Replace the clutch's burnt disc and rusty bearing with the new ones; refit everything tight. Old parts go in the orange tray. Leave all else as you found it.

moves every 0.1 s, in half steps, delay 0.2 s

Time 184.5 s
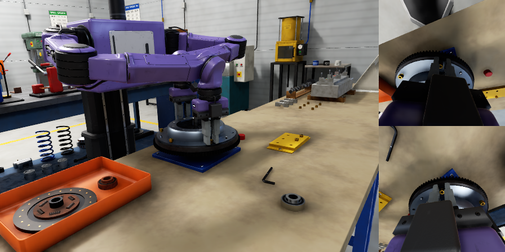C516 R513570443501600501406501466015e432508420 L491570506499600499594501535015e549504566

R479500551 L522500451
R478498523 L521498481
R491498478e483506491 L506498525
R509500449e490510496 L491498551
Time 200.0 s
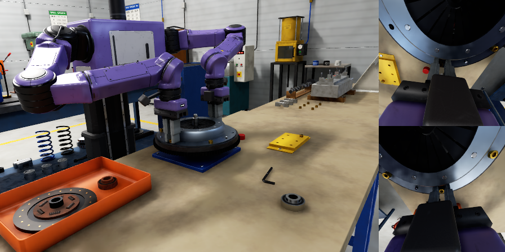C516 R484570453499600500577501436015e409522416 L520570496500600500423500564015e550492570

R470500461e457496493 L532498542
R496502473 L507498530
R525502506 L477500494e500504486
R541502535 L462500463e500504449
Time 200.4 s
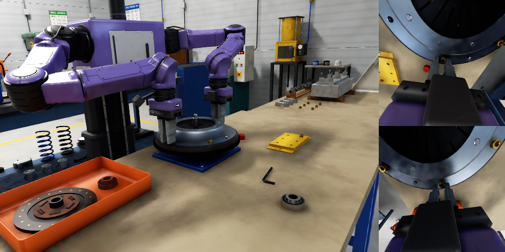C516 R480570449501600500577499436016e403521414 L524570500499600500423499564016e550492577

R530500541 L469502456
R506498525 L495502471
R475498492 L525500506
R459498465e447496491 L541498535
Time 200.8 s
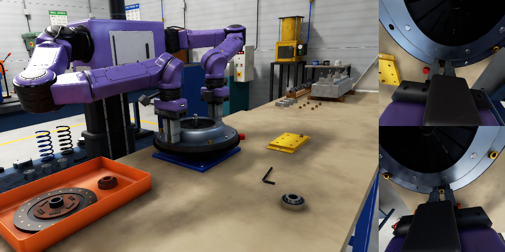C516 R484571453500600500577501436015e409522416 L520571496500600500423500564015e550493570

R470500459 L532498542
R494500475 L508498528
R523500506 L477498492
R539500535 L462500463e500504449
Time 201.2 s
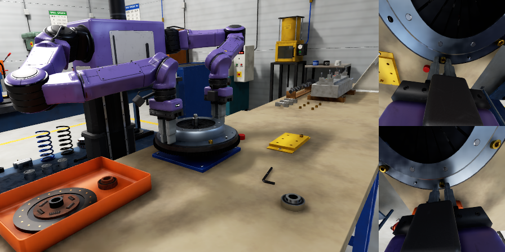C516 R480570448501600500577499436015e403521415 L525570501500600500423500564015e550492578

R531500544 L469500456
R509500530 L494502473
R480500497 L525502508
R463500467e449496491 L539500535
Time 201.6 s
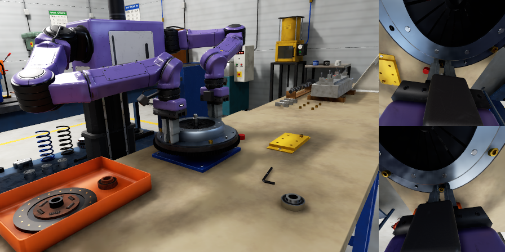C516 R483570452500600500577500436015e409522415 L520570496501600500423501564016e550493571

R470500461e456498495 L530498538
R490500472e484500499 L506498523
R520500503e524504504 L477498490
R537500533e549504508 L463500465
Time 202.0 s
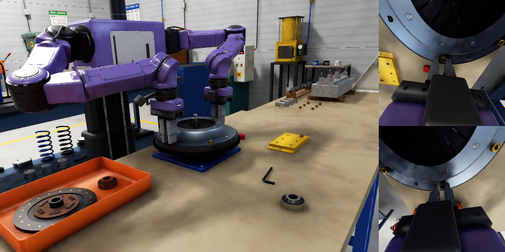C516 R481570450501600500577499436016e404521415 L524571500499600500423499564016e550493577

R530500539e543506509 L472502461
R508500526 L494502475
R479500494 L523500506
R463500467 L539500533
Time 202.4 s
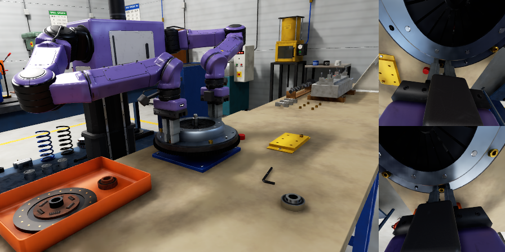C516 R484570453500600500577500436015e409522416 L520570496500600500424500564015e550492570

R472500463 L530498539e500504551
R490500472e482498497 L510498526e498506534
R510500500e512506504 L490498500
R519498521500500502507e528508505 L484498477500500500507
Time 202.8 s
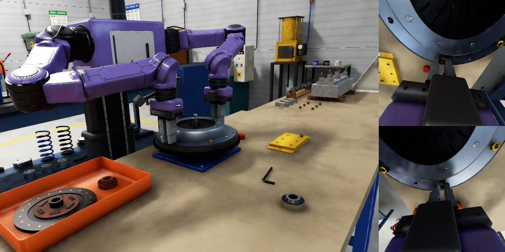C516 R480570449501600500577499436016e404521414 L524570500499600500423499564016e550492576

R516488523e528500503 L484488475
R508476513 L492476485
R501462504 L496462497
R499454504 L498454502
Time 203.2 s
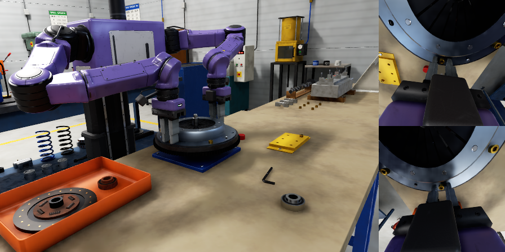C516 R483569451500600500577500436022e407521415 L522569498500600500423500564022e550492574

R498466502 L500466502
R500482500
hold
L500500498
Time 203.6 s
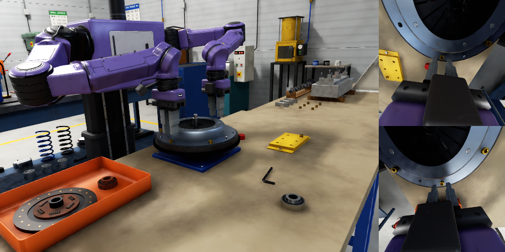C516 R482562452500600500577500436022e408517414 L522562498500600500424500564022e550489575

hold
L502500500
L520500501
L545500499
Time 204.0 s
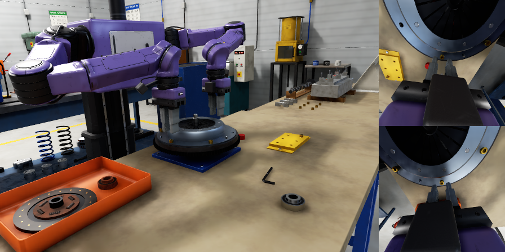C516 R483562451500600500577500436022e408517414 L522562498500600500424500564022e550489575

L579502499
L606506497e500512524
L616512499e501520520
L616518499
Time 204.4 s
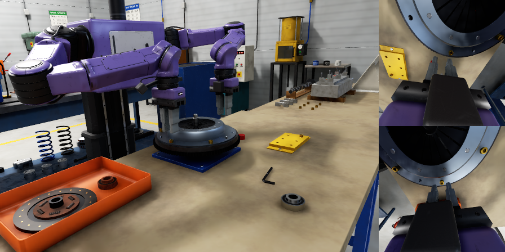C516 R483562451500600500577500436022e408517414 L531563497500600500424500564022e550489577

L622524498
L630530497
L638532497e503522482
L640534497e501528470
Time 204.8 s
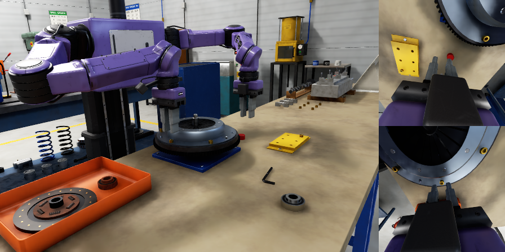C516 R483562451500600500577500436022e408516414 L556567497499600500424499564022e550493579

R500500500 L643534496e498532461
Re498504502 L640534497e499530447
L630532497e494528440
L616528497e491528434
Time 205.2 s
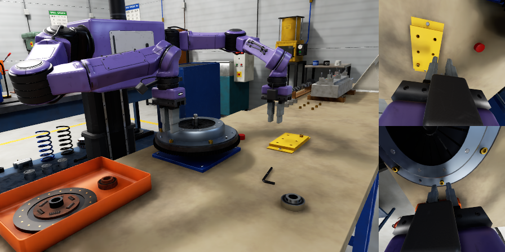C516 R483562451500600500577500436022e408516414 L582573497499600500424499564022e550498572

L588520496e490522441
L559514498e492520452
L531506499
hold
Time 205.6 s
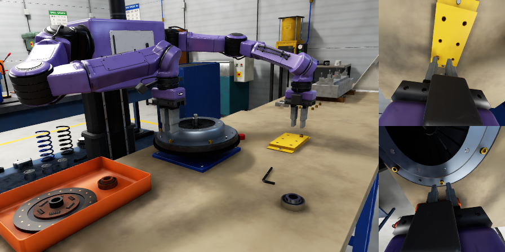C516 R483562451500600500577500436022e408517414 L598577497499600500423499564022e549502562

L502500498
hold
hold
hold
hold
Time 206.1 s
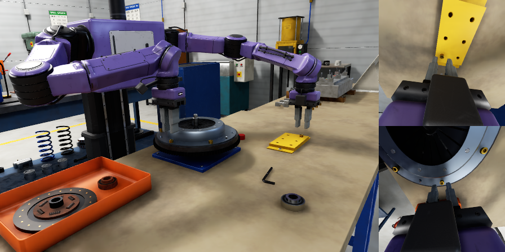C516 R483562451500600500577500436022e408517414 L601578496500600500424500564022e548503559

L498524502
L498548502
L498554502
L500540500
L500522500
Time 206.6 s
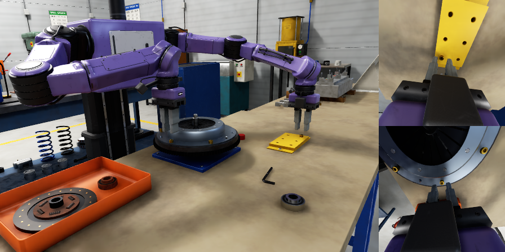C516 R482562451500600500577500436022e408517414 L600583497500600500424500564022e548506558

L500508500500500498478
hold
hold
hold
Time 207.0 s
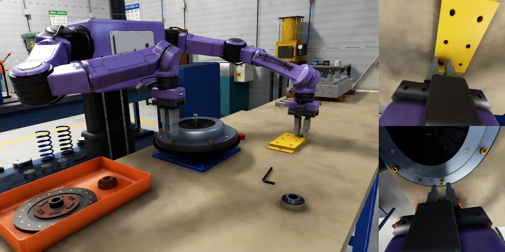C516 R483562451500600500577500436022e408517414 L600587496500600500424500564012e547507557

hold
hold
R497484506500512498500 L500484500
R496468513500524498500 L500466500
R489470531500540500500 L496442499500502500500
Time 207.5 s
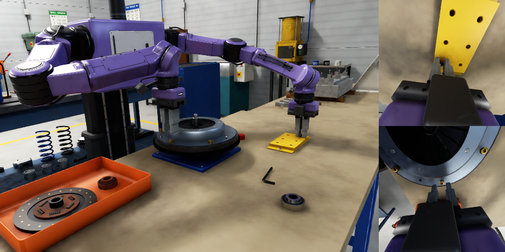C516 R482562452500600500576500434022e408517414 L600586496500600500424500565012e547507557

R481484552500554500500e513478496 L490424498500506502500
R471496576500574500500e520482499 L483400493500510502500e508458528
R466500594502590500500e528478501 L473382489500516502500e507452530
R463508601502600500500e540478505 L450386482500520500500e507452530
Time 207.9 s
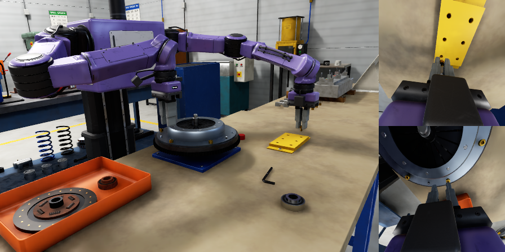C516 R480558460501600500551499414022e410512413 L599573496500600500426500567012e549500561

R463514597502598500500e543482507 L426404471502526500500e504456525
R471516576502580500500e537488508 L395442460502530500500e503470517
R481510552502554500500e527492507 L373470448502534500500e501480504
R490504525502528500500 L358492442500534502500e499490494
